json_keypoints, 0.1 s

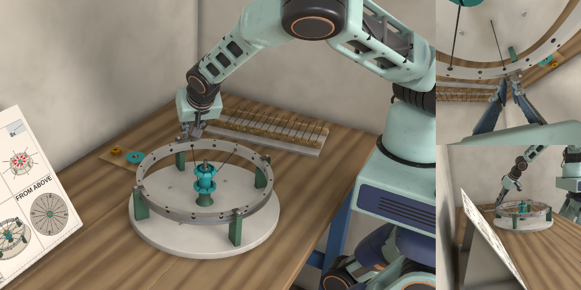R 557 30 117, 42 -42 -80, 70 71 0, 11. Base. Camera -59 972 752, 42 -75 -51, -86 -51 3
{"arm": {"points": [507.0, 80.3, 213.9, 546.3, 18.8, 117.4, 568.4, 41.1, 117.3]}, "base": [0.0, 0.0, 0.000]}

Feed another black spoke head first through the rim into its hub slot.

{"arm": {"points": [507.2, 80.3, 214.1, 543.5, 15.8, 117.5, 571.5, 44.1, 117.4]}}
